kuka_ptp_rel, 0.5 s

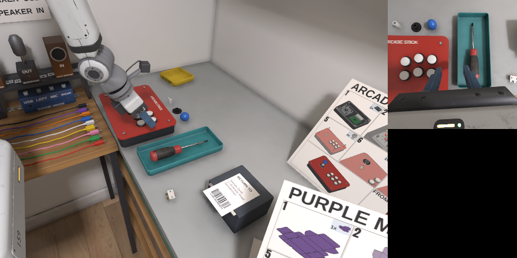R joints -34 34 131 -121 18 -33, 493 217 110, 49 1 -87, 9 -99 4, 47. Torso joints 570. Base. Camera 316 -346 554, 40 66 -63, 88 -48 6

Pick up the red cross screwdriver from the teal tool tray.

PTP_REL {A1 3.81, A2 4.39, A3 12.18, A4 -27.13, A5 25.86, A6 30.35}
